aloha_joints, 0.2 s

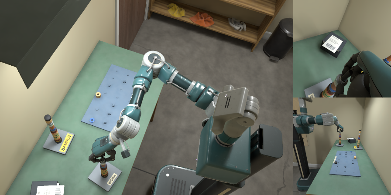R joints 95 24 -90 112 63 -66 78, 486 128 215, -9 22 -97, 93 36 0, 12, tips 18 28 106, 18 66 108, 6 45 63, -10 41 57, -22 41 51. Torso joints 653. Camera 335 460 1332, 3 -52 -85, -97 -22 10
[1.655, 0.413, -1.569, 1.954, 1.102, -1.160, 1.369, 0.12, 0.018, 0.028, 0.106, 0.018, 0.066, 0.108, 0.006, 0.045, 0.063, -0.010, 0.041, 0.057, -0.022, 0.041, 0.051, 0.653]

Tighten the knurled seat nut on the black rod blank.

[1.679, 0.276, -1.584, 1.963, 0.991, -1.500, 1.892, 0.00, 0.018, 0.036, 0.103, 0.020, 0.055, 0.104, 0.006, 0.044, 0.063, -0.010, 0.043, 0.056, -0.022, 0.042, 0.051, 0.653]
